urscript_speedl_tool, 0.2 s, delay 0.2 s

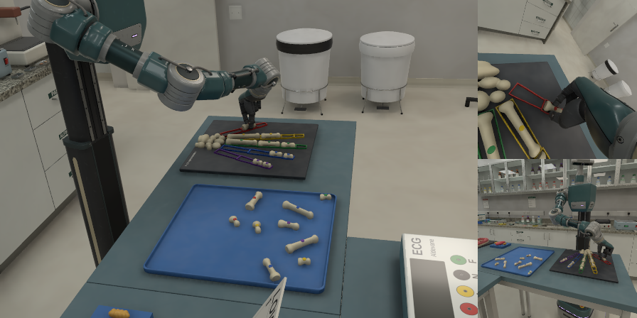R -10 654 1479, -1 100 1, -40 -1 92, 4, tips 15 31 124, 16 55 125, 7 45 63, -10 43 56, -22 41 51. Base. Camera 687, -3 47 88, 100 6 0

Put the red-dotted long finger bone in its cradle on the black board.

speedl(in_tool([-0.001, 0.000, -0.061, 0.00, 0.00, 0.00]), a=5)
rq_move(203)
set_thumb([0.002, -0.041, -0.002])
set_index([0.000, 0.066, -0.002])
set_middle([0.000, -0.005, 0.021])
set_ring([0.001, -0.009, 0.019])
set_little([-0.001, -0.006, 0.008])
set_base([0.000, 0.000, 0.00])
